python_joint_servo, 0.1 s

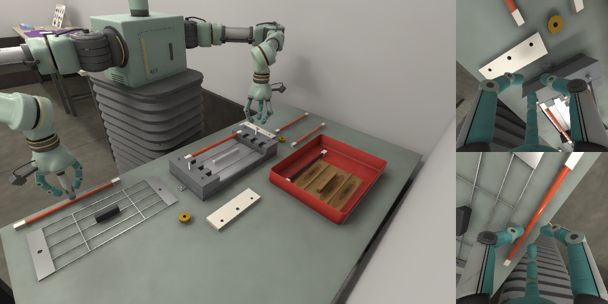R joints 87 112 -104 139 -130 94 12, 188 -467 44, 0 0 -100, -98 20 0, 33, tips 0 -24 147, 21 12 146, -21 12 146. L joints 91 40 -95 117 -125 100 34, 445 158 90, 5 -3 -100, 98 -21 5, 32, tips 0 25 147, 21 -12 146, -21 -12 147. Torso joints 342. Base. Camera 809 -618 525, -44 69 -58, 83 56 3
right.servo_j([1.524, 1.949, -1.817, 2.419, -2.273, 1.633, 0.203])
right.gripper.move(0.033)
right.move_thumb(0.000, -0.024, 0.147)
right.move_index(0.021, 0.012, 0.146)
right.move_middle(-0.021, 0.012, 0.146)
left.servo_j([1.591, 0.699, -1.663, 2.043, -2.179, 1.751, 0.599])
left.gripper.move(0.032)
left.move_thumb(0.000, 0.025, 0.147)
left.move_index(0.021, -0.012, 0.146)
left.move_middle(-0.021, -0.012, 0.147)
torso.move(0.342)
base.move(0.000, 0.000, 0.000)

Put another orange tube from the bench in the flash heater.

right.servo_j([1.524, 1.949, -1.817, 2.417, -2.273, 1.633, 0.202])
left.servo_j([1.591, 0.830, -1.704, 1.948, -2.153, 1.709, 0.392])
left.move_thumb(0.000, 0.024, 0.147)
left.move_index(0.020, -0.012, 0.146)
left.move_middle(-0.020, -0.012, 0.147)
